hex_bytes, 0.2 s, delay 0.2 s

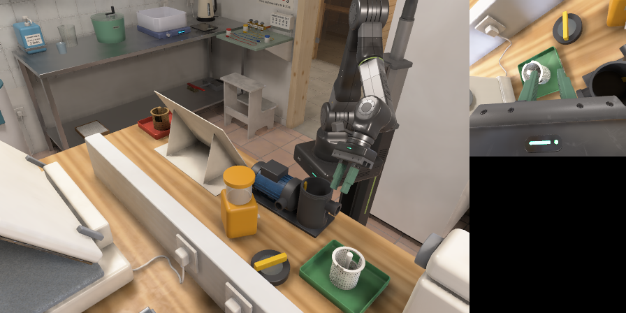R 290 618 747, -39 76 -52, -42 35 84, 31. Base. Camera 854, 0 57 82, 100 0 0

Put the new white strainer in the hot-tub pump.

6FA69893A81180054EB84800800800
